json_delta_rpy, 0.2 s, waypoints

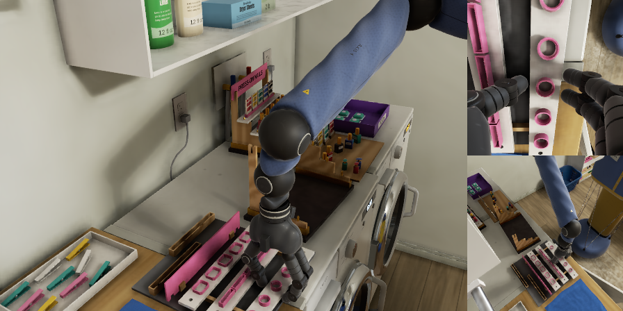R 754 169 35, -2 0 -100, -100 3 2, 46, tips 0 -35 177, 15 33 178, -15 34 178. Camera 431 815 720, 48 -75 -46, -85 -53 -4

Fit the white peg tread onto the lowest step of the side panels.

{"arm": {"position": {"x": -0.5, "y": 0.4, "z": -1.1}, "rotation": {"roll": 0.0, "pitch": -0.1, "yaw": 0.0}, "grip": 0.24, "thumb": {"thumb_x": 0.0, "thumb_y": 5.0, "thumb_z": 0.0}, "index": {"index_x": 0.0, "index_y": -5.0, "index_z": 0.0}, "middle": {"middle_x": 0.0, "middle_y": -4.0, "middle_z": 0.0}}}
